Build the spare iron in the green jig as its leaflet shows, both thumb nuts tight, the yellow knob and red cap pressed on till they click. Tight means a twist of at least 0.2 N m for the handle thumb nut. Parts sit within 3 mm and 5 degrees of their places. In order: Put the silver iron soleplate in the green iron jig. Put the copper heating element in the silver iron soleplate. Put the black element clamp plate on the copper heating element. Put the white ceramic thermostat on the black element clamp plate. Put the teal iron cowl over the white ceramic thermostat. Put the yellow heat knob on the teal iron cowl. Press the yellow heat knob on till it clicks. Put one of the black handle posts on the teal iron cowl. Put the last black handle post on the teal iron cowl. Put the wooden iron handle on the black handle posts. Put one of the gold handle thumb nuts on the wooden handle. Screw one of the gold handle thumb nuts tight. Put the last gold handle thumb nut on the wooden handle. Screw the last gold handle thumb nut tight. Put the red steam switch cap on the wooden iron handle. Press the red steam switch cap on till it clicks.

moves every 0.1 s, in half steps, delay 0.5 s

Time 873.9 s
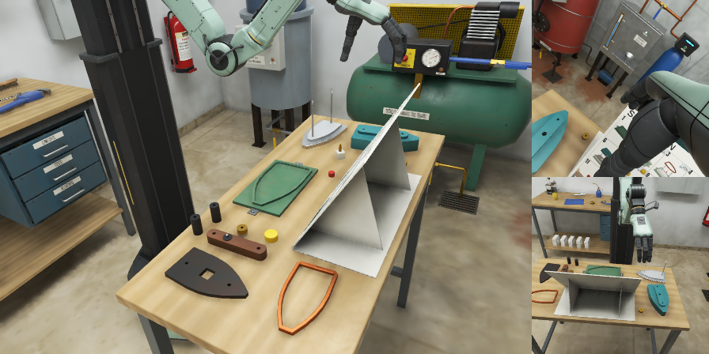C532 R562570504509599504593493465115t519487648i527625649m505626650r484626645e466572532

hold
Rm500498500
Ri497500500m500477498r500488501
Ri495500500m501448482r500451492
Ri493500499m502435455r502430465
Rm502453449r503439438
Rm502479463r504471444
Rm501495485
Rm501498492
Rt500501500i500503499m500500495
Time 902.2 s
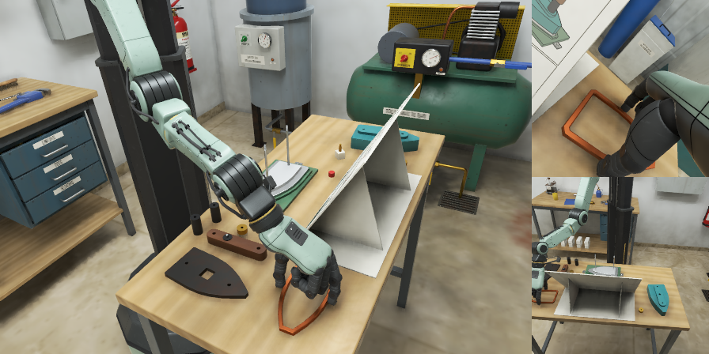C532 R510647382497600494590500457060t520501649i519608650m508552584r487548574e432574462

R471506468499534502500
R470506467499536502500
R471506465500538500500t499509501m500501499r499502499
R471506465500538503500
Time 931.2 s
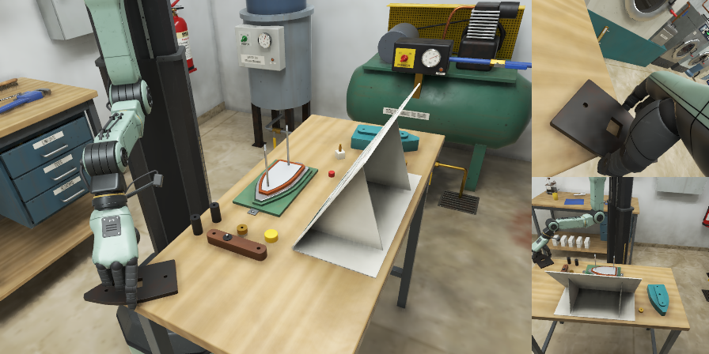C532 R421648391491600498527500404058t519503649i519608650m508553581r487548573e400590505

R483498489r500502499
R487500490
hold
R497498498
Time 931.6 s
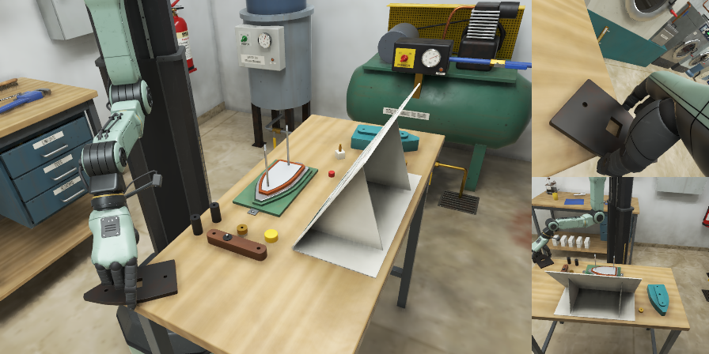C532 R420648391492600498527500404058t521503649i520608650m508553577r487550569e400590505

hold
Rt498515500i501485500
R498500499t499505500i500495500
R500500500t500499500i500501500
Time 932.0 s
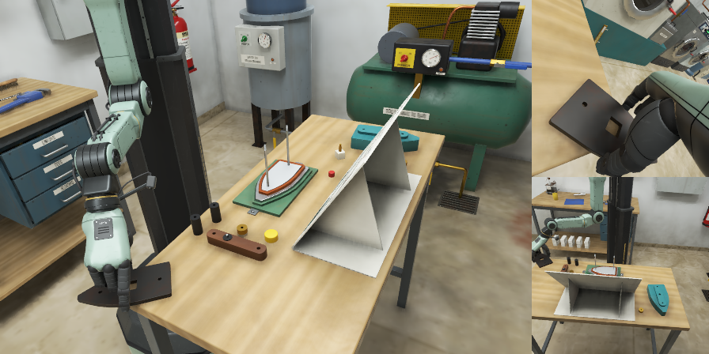C532 R418648390492600498526500404059t521503649i520608650m508554576r487552568e400590504

hold
Rt500499500
Ri500500501
Rt500497500i500502500
Rt500494500i500507500m500499504r500499503
Rt499494500m500499508r500499506
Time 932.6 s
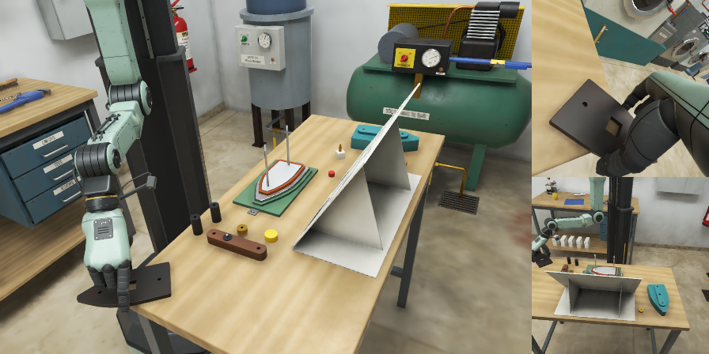C532 R417648390492600498526500404062t521501649i520611650m508554576r487552568e400590504

Rt499497500i500504500m500498509r500499506
Rt499500500m500500507r500499507
Rm500500505r500498505
R503500500m500501504r500498505
R515500504500502500500
R522502507500504500500
R515502507
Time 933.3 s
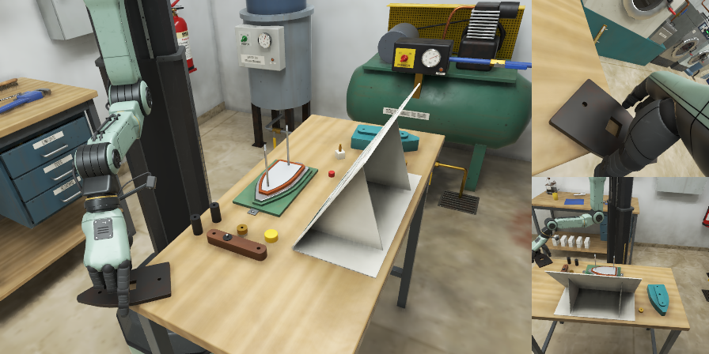C532 R417648390492600498526500404071t520495649i519617650m508552584r487551573e400590504

R506500502
hold
hold
hold
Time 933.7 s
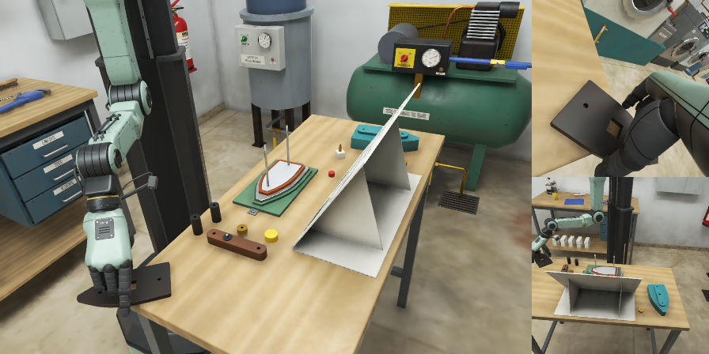C532 R419648390492600498526500403070t520495649i519617650m508553589r487548579e400590504

R498500499t499504500i500496500
Rt499507500i500492500
Rt500510500i500490500
Rt500510499i500490499
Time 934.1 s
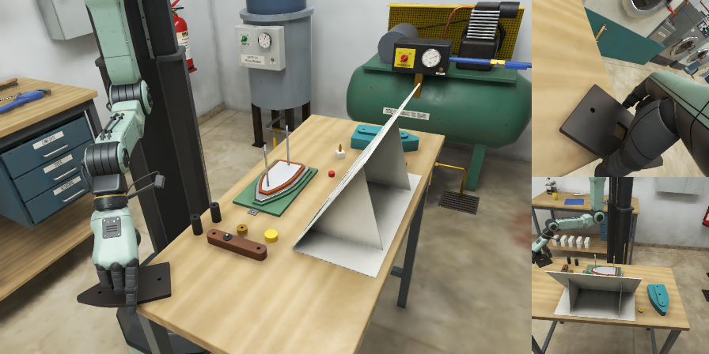C532 R421648391492600498525500403070t520495649i519617650m508553589r487548579e400590505

Rt500505501i500495501
Rt501522501i502479501m500500497r500500497
Rt502538498i503463498m500500496r500500496
R500500500t502543496i504458496
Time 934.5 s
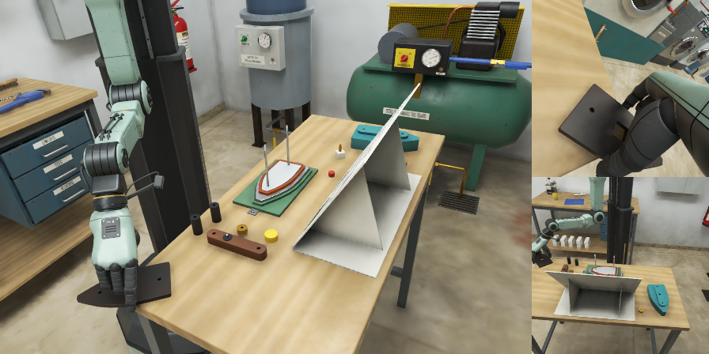C532 R421648390492600498525500403063t519500649i519611650m508553589r487548579e400590505

Rt502544495i504457495m500500496r500500497
Rt502544495i504457495m500500496r500500497
Rm500500496r500500497
Rm500500496r500501497
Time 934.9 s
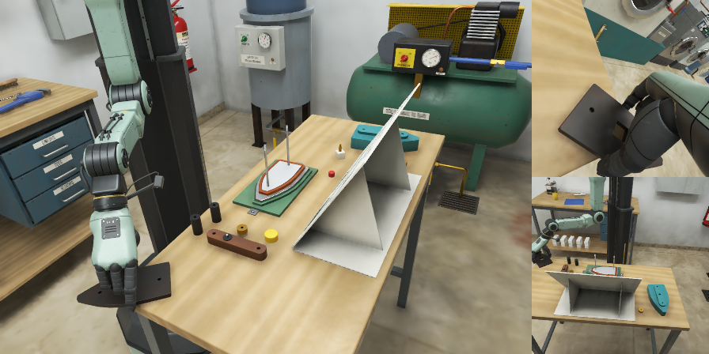C532 R421648390492600498525500403060t520502649i520609650m508553588r487548578e400590505

Rm500500496r500501497
hold
Rm500500497r500501497
R503494500
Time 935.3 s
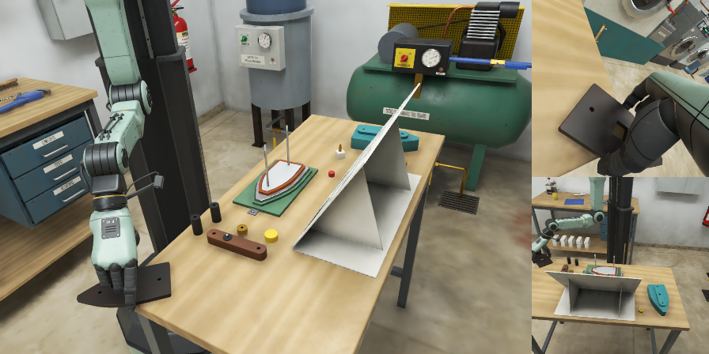C532 R421648391492600498524500403059t520503649i520609650m508553583r487548574e400590505

R509488502m500501498r500501498
R522484504
R532482507i503456495m500501499r500501499
R536482509
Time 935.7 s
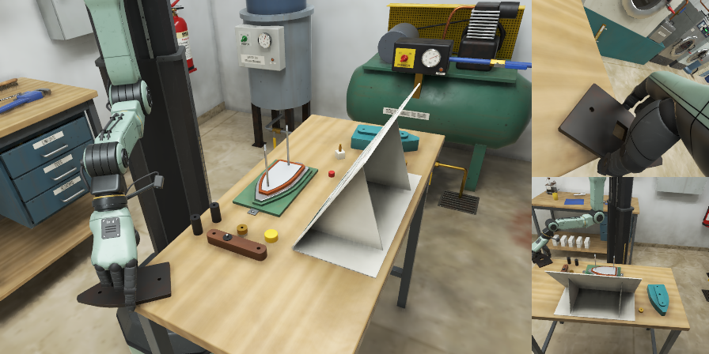C532 R421648391492600498524500403059t519503649i520609650m508553578r487549570e400590505

R536478509
R530480507
R522486504
R512492504
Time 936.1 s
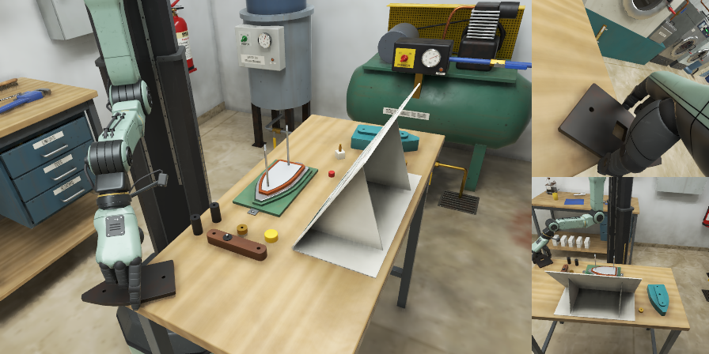C532 R423647391491600498524501403059t520503649i520609650m508554576r487551568e400590505

hold
hold
hold
hold
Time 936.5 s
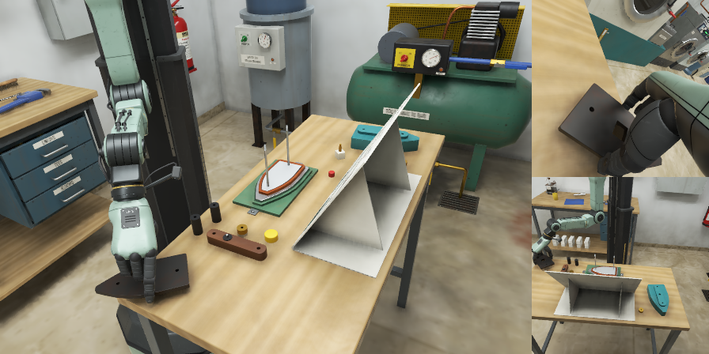C532 R431644393491600498524500403059t520503649i519609650m508554576r487551567e400590505

R505464506500498500500
R514432518499492502500
R536422542496480502500
R557432571498470503500
R567444587498464503500
R569452591499460502500
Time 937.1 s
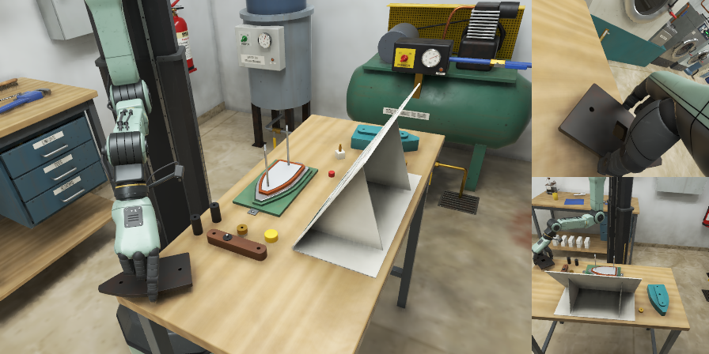C532 R432644393492600498525500403059t520503649i519609650m508554576r487551567e400590505

R571454592500460500500
R569452591501462498500
R567452591505464496500
R568450589509468494500
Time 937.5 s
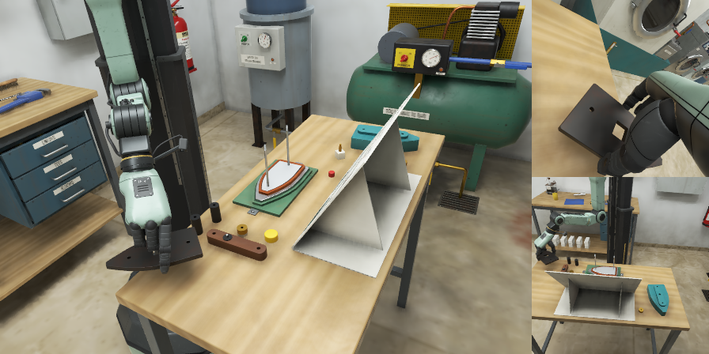C532 R439630402490599495538499407059t520503649i519609650m508554576r487551567e398590510

R566444588515472494500
R564438584518474493500
R561440584518480493500
R563444586516484495500
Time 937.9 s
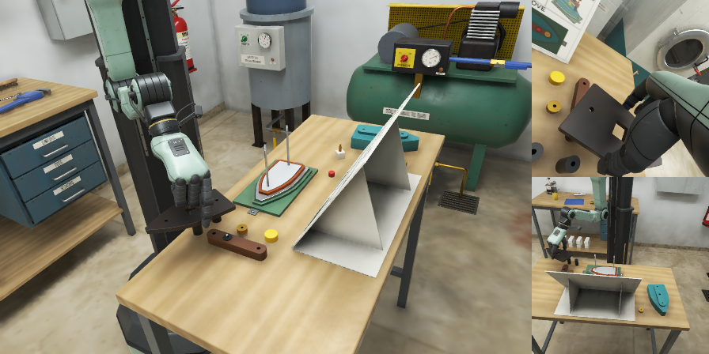C532 R455621421491599490563498422059t520503649i519609650m508554576r487551567e393589517

R562452587511488496500
R561460584504490498500
R557470581500492500500
R553476576494492501500
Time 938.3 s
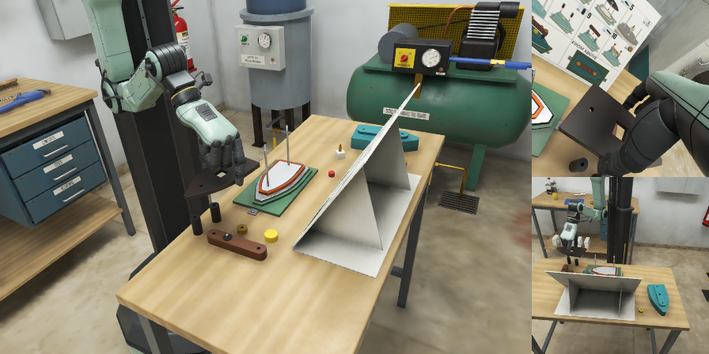C532 R468611438495600495577501436059t520503649i519609650m508554576r487551567e392589514

R551480572492494501500
R549492570492496501500
R549506570490496503500
R536522552493496502500
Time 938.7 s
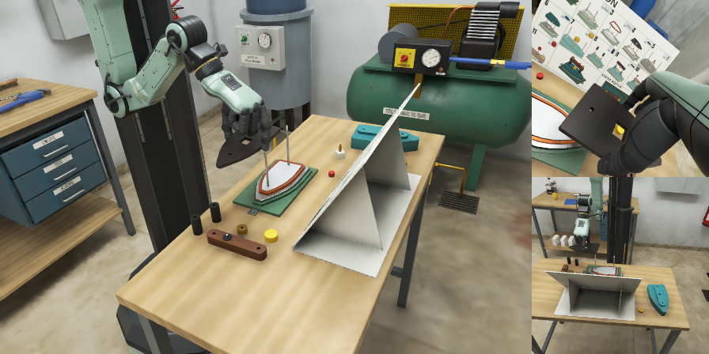C532 R483600459498600503584503446059t520503649i519609650m508554576r487551567e396590509

R516532525
R501528506
R497510498
hold
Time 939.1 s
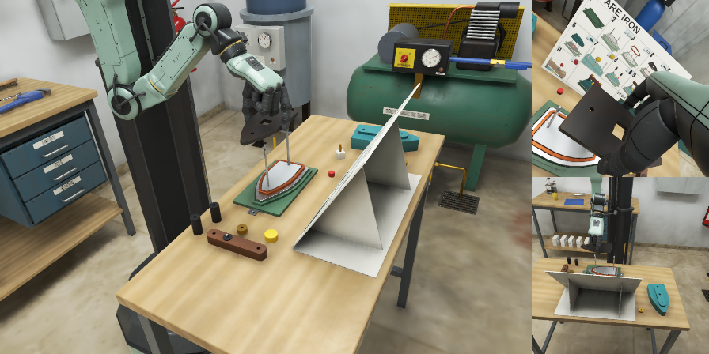C532 R495598475496600496586501449059t520503649i519609650m508554576r487551567e400590506

R498494499498500499500
hold
R499494502
R497500500
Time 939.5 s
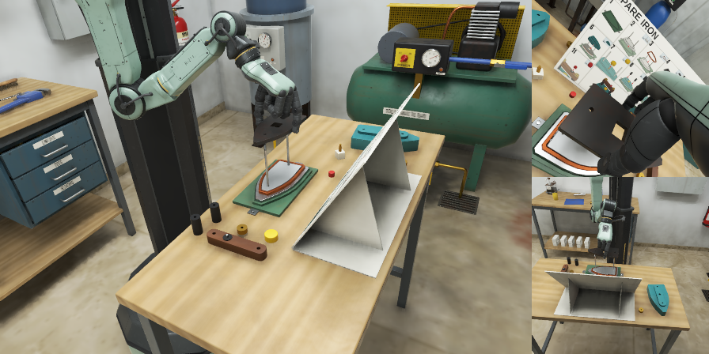C532 R500604482495600492587501450059t520503649i519609650m508554576r487551567e400590506

R497510500499498502500
R497516500
R499514502498500499500
R499508502
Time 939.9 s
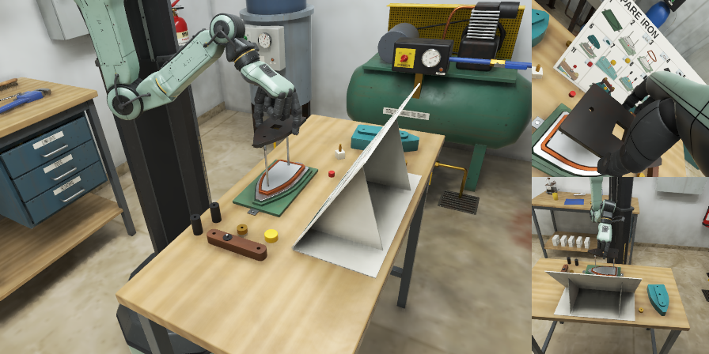C532 R500605482495600492587500450059t520503649i519609650m508554576r487551567e399590506

R499500502t500543495
hold
hold
R500524500
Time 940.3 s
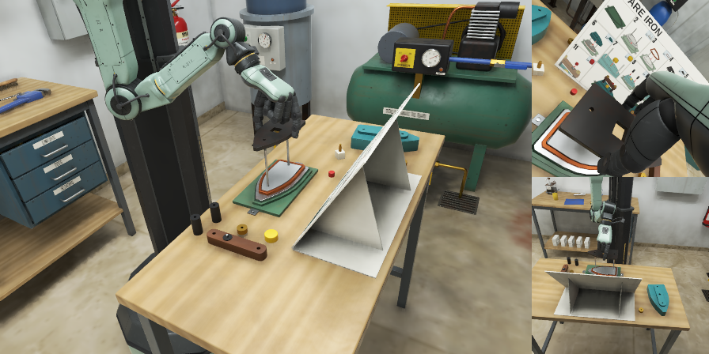C532 R499608482495599491587500451059t520503649i519609650m508554576r487551567e398590506

R500558500
R497578500
R497580500
R499578502
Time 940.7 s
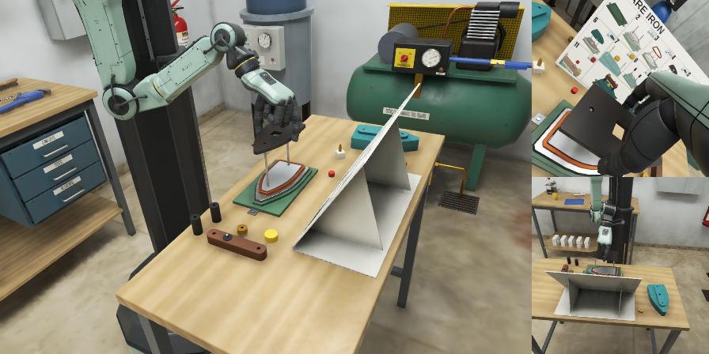C532 R499610482495599491587500451059t519503649i519609650m508554576r487551567e396590507

R499572502
R499552502
R500532500
R500512500
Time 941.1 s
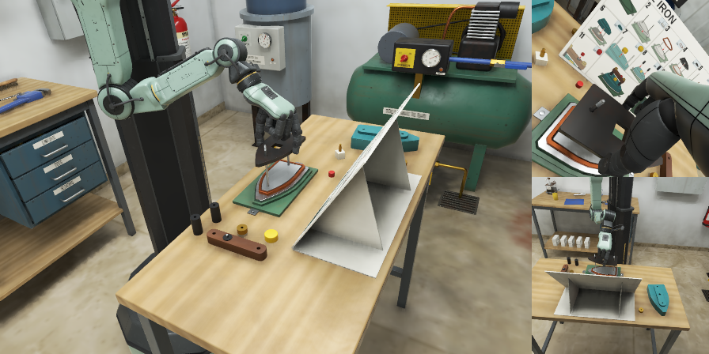C532 R499619482495599491587500451059t519504649i519609650m508554576r487551567e392590507

R497504500t502532498i503466498
Rt501511501i501489501
Rt501500500i500501500
Rt500499500
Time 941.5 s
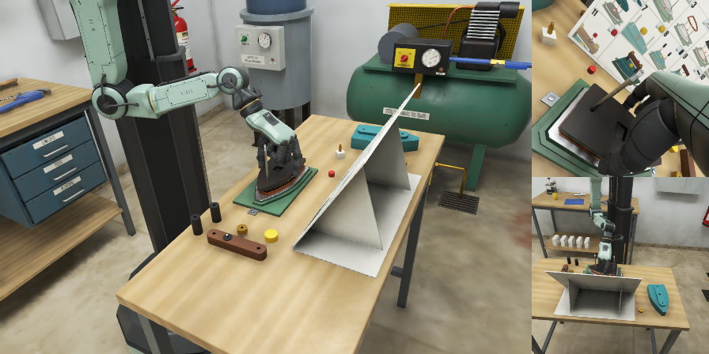C532 R499638482495599491587500451059t519503649i519609650m508554576r487551567e388589507

hold
Rt500499500i500500501
Rt500498500i500502500
Rt500493500i500505500m500499504r500499503
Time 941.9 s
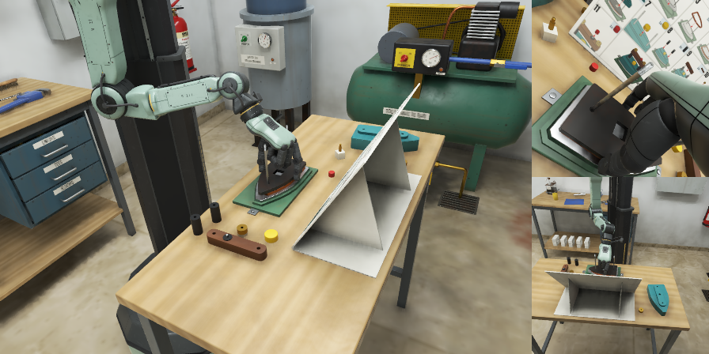C532 R499640482495600491587500451060t519503649i520610650m508554576r487551567e388589507

R500500500i500506499m500498508r500497507
Rt501496500i500504500m500498509r500498509
Rt501499500m500499508r500498507
Rm500500506r500500505
Rr500500503
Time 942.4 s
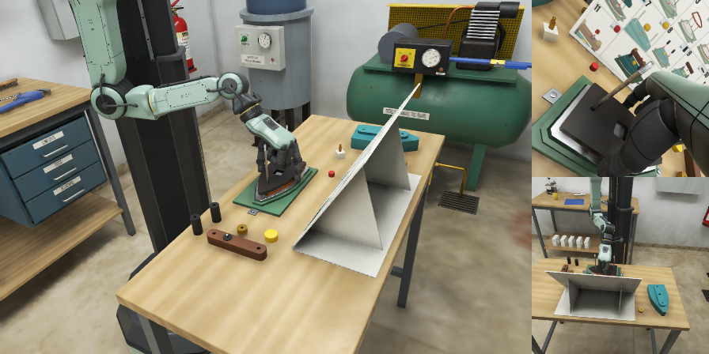C532 R499640482495599491587500451064t519500649i520613651m508554576r487551567e388589508

Rr500500502
hold
R500494500m500500501r500500501
R500470500
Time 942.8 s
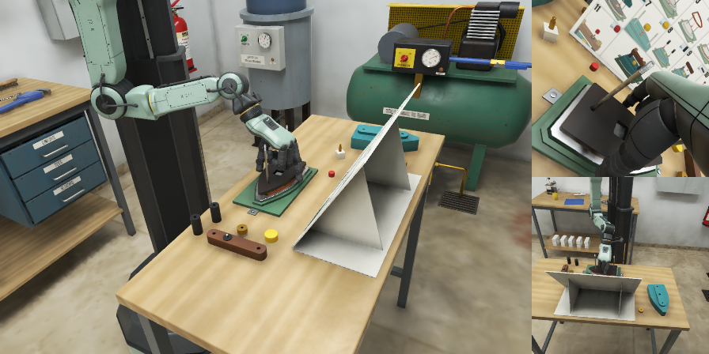C532 R499640482495599491587500451072t519494649i519619650m508552585r487549576e388589507

R500442500
R500416500t500504500i500497500
R500398500t500507500i500493500
R506392499500502500500t500510499i500491499
R518400496502508497500t500510499i500491499
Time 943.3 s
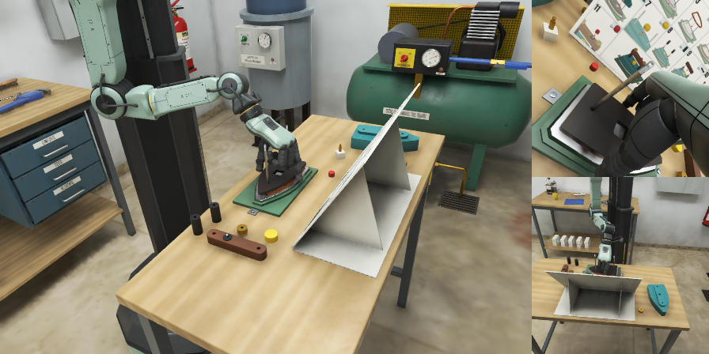C532 R499640482495599491587500451072t519494649i519619650m508552589r487548579e388589507

R554440486507526488500t500510500i500491500
R587482475510542477500t500510500i500490500
R604506479510548470500t500511500i500489500
R605514487508548466500t500510500i500489500
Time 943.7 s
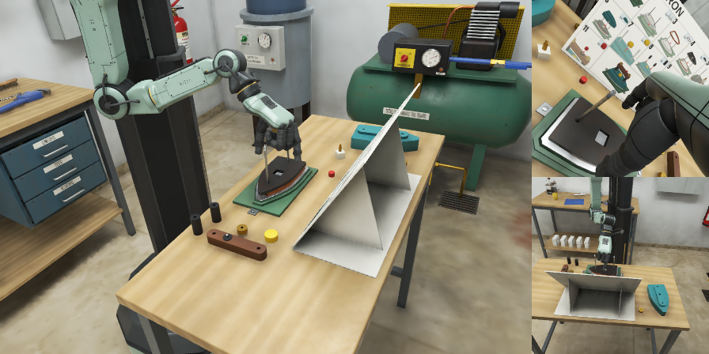C532 R499622482496600491587499451066t520498649i520615651m508552590r487548580e391589507

R594526506507544468500t500510500i500489500
R582534525507540468500t500509500i500489500
R562546547510532470500t500508500i500495500
R538558572512520474500t500502500i500496500
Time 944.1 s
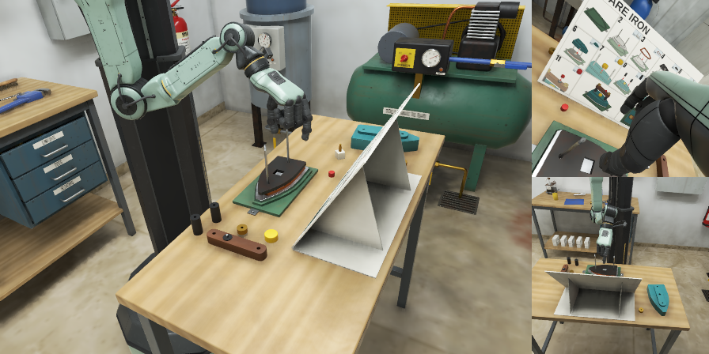C532 R510609479505600495576493436048t520510649i520603650m508552590r487548580e404590506

R519564585517512475500t500502500
R505566589521510476500t500503499i500493499m500500499r500500499
R496566585526508472500t500499500i500499500m500501500r499500500
R489562577529506469500t500501500i500501500r499500500
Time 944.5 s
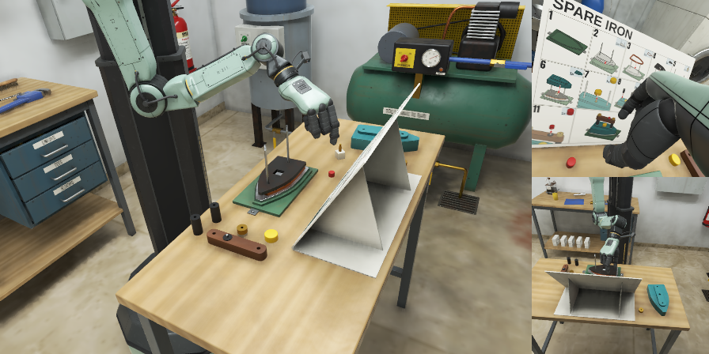C532 R532614480527596497547484414029t520523649i520589650m508552590r487548580e416589506

R490552560527504475500i500502500m500500501r500500501
R494540538521502483500r501500500
R497524520512500491500
hold
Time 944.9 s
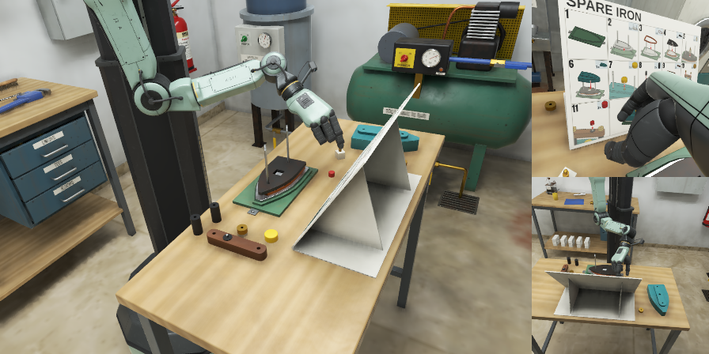C532 R539627497544590503533487407022t520527649i520584650m508552589r487548580e415589509

R500500500501500498500
hold
hold
R518514503
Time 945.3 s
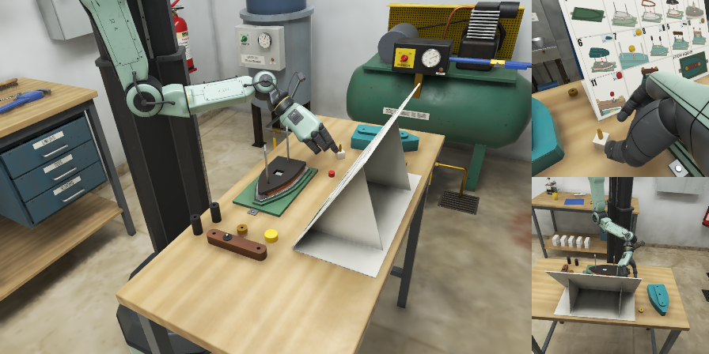C532 R538637510559579515528498404022t520527649i520585650m508552590r486548580e409589508

R532528507
R534528508
R527522508
R515512504
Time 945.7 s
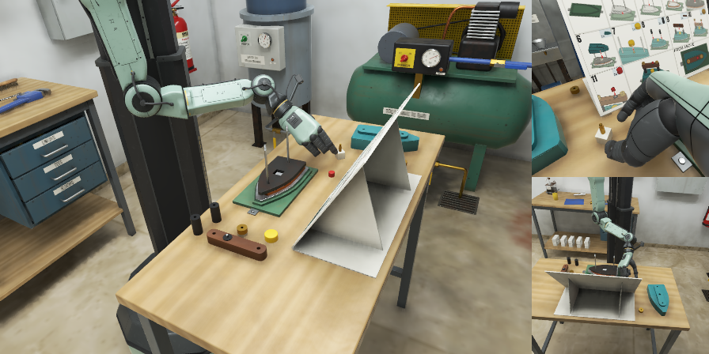C532 R538639512562576518528500404022t520528649i520584650m508552590r487548580e408590508

hold
hold
hold
Rt500501500
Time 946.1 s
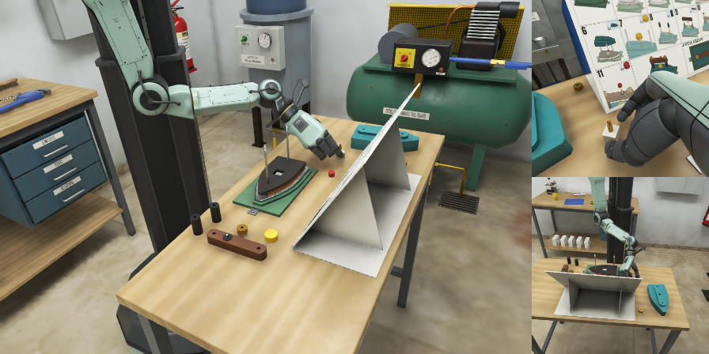C532 R543644513562577518528500404022t520528649i520584650m508552590r487548580e414589510

Rt500505500i500497500
hold
Rt500504500i500497500
Rt500504500i500496500
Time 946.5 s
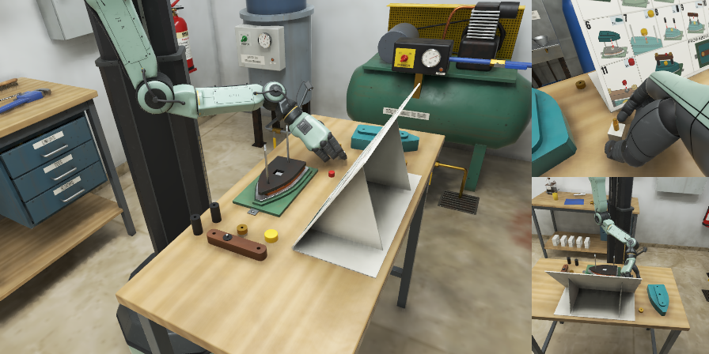C532 R545645514562576518528500404022t520528649i520584650m508552590r487548580e416588510

hold
Rt499504500i500496500
Rt499503500i500496500
Rt500504500
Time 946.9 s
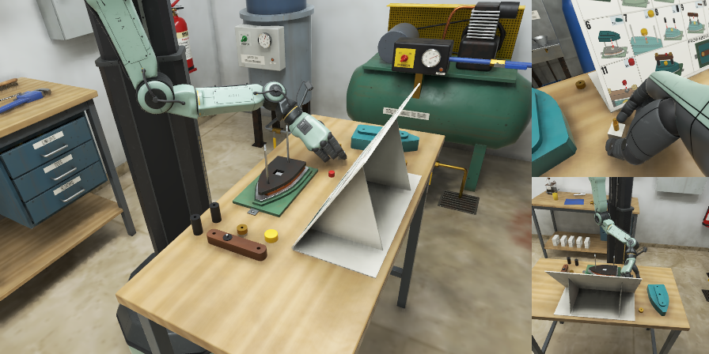C532 R545645514562577518528500404017t520531649i520583650m508552590r487548580e416588510

Rt500499500i500496500
Rt501504499i501496499m500500499
Rt501510497i502491497m500500496r500500497
Rt501516496i502487496r500500496
Rt501515496m500500496
Rm500500496r500500496
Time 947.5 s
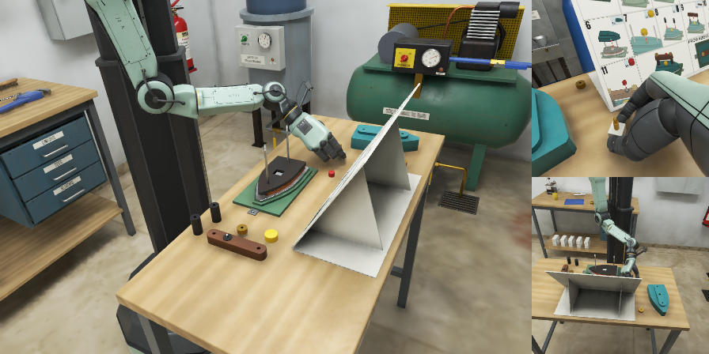C532 R545645514562577518528500404009t519536649i520577650m508552590r487548580e416588510

R499492502i502486496m500500496
R499466502m500500496r500500497
R498436499t502514496m500500496r500501497
R498406499
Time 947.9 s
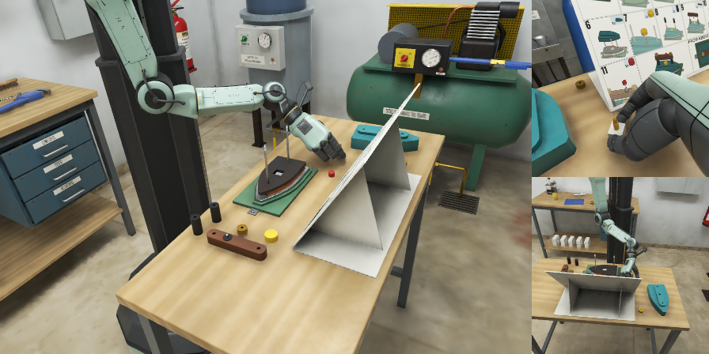C532 R545645514562577518528500404007t519537648i521575649m508552587r487549577e416588510

R494386498i502487496m500500496r500501497
R490380497
R478386493499502502500m500501497r499501497
R446412482498504503500
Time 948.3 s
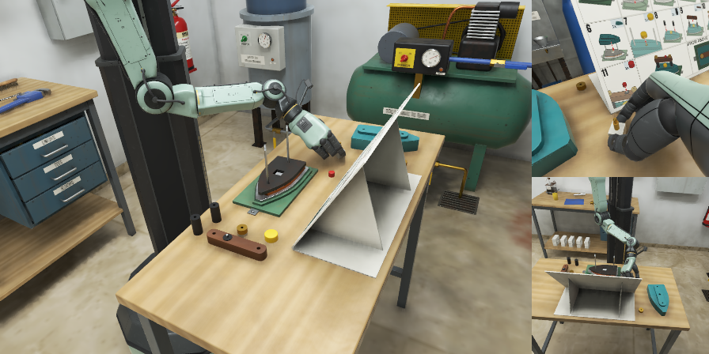C532 R545642514562577518528500404007t519538648i521576650m508552582r487549573e415589510

R416442471496508505500
R397464467497516510500m500501499r500501499
R389476468498526516500
R387486470501534521500
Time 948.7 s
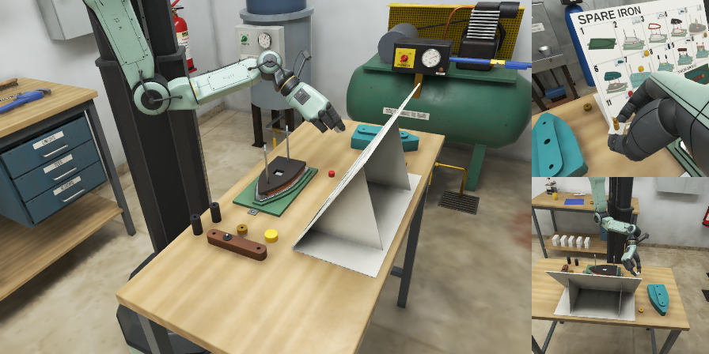C532 R543619513562577518528500404007t519538648i521576650m508552578r487550570e414589510

R390496469503542525500
R400516459506550522500
R416538446503556512500
R450564434496554495500
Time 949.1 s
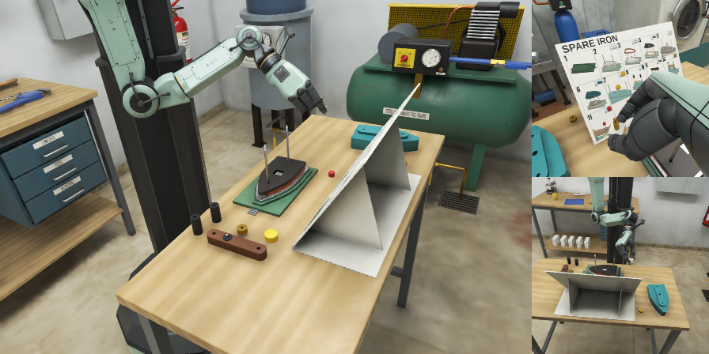C532 R526604508559580512521499402007t519538648i521576650m508554576r486551568e405590507

R484584432489548479500
R502594441485536476500
R512590458486524479500
R510574477490514487500
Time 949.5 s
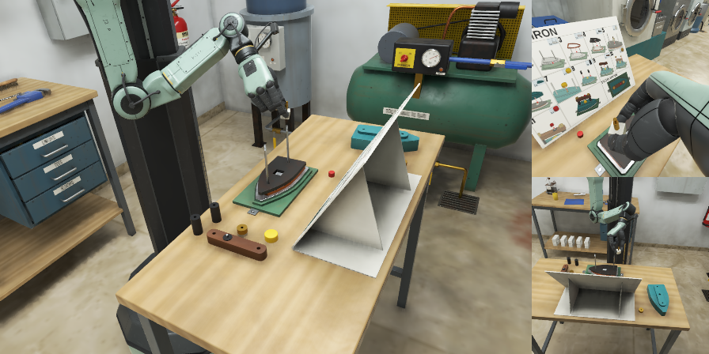C532 R505603501550587500495503400008t519538648i521576650m508554575r486551567e399590506

R503554490
R500530497
hold
hold
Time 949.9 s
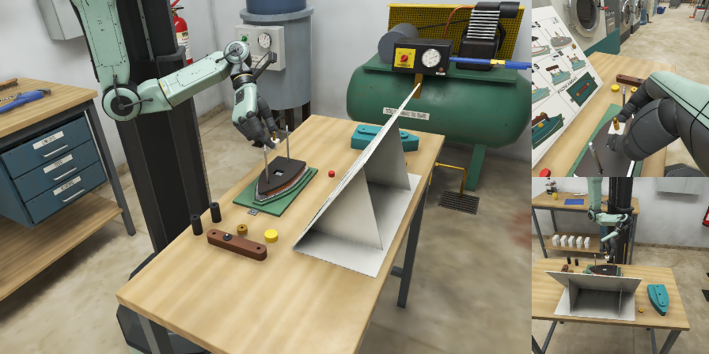C532 R496618486553582478459502409008t519538648i521576650m508554575r486551567e394590504

hold
R502508501500502500500
R500514503500504500500
R500514503500504500500
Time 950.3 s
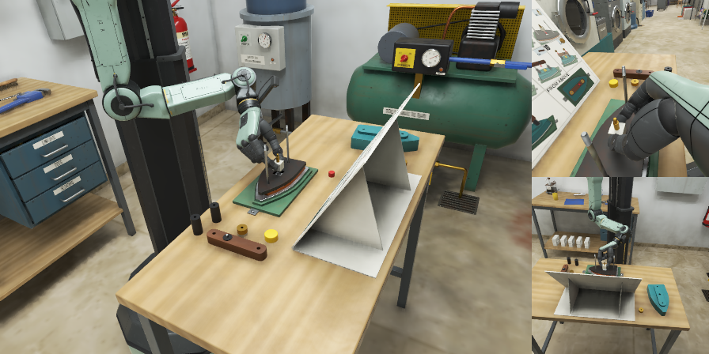C532 R498632481556576469452500412008t519538648i521576650m508554575r486551567e394590505

R499512502
R500508500
hold
R500500500
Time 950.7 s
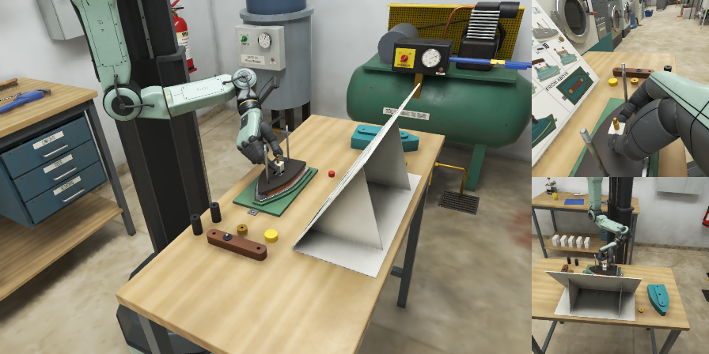C532 R498634481556576468451500413008t519538648i521576650m508554575r486551567e395590505

hold
Rt503514496
R500504500501502498500
R500508500t502510497i501490497
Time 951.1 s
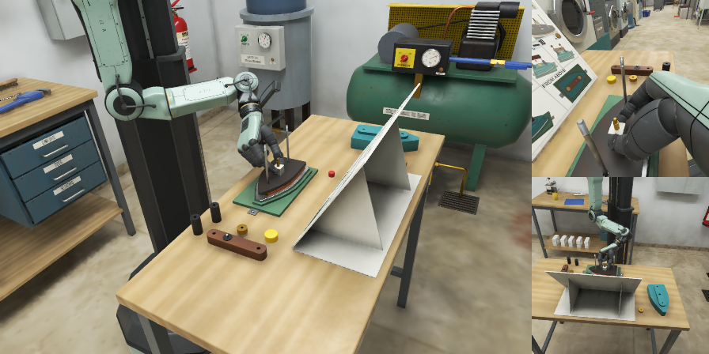C532 R498636482556576468450500414008t519538648i521576650m508554575r486551567e396590505

R500508500t500503499i500497499
Rt499499500i500499500
Ri500501500
Rt499498500
Ri500501500
Rt498495500i499503500
